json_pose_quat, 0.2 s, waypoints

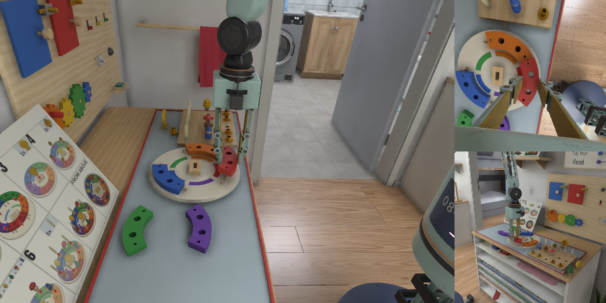R 594 -313 85, 0 0 -100, -100 0 0, 44. Base. Camera 669 435 557, -7 -85 -52, -100 5 6
{"arm": {"position": [0.594, -0.313, 0.085], "rotation": [0.002, -0.707, 0.707, 0.001], "gripper": 0.044}, "base": [0.000, 0.000, 0.000]}

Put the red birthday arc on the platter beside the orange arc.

{"arm": {"position": [0.594, -0.313, 0.079], "rotation": [0.000, -0.706, 0.708, 0.000], "gripper": 0.035}, "base": [-0.001, 0.000, 0.000]}
